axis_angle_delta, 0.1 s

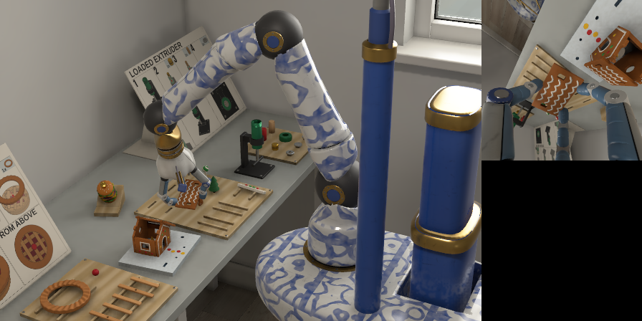R 455 -2 120, 5 -35 -94, 98 19 -2, 56, tips 0 -42 147, 27 19 145, -27 19 146. Base. Camera -475 1357 1085, 44 -76 -48, -88 -48 -4

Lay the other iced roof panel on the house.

position: 0.5 1.5 0.0; rotation: -0.29 0.34 0.89 9.5; gripper: 4.1; thumb: 0.0 1.2 -0.2; index: -0.4 -0.6 -0.1; middle: 0.4 -0.7 -0.2
base: 0.0 0.0 0.0
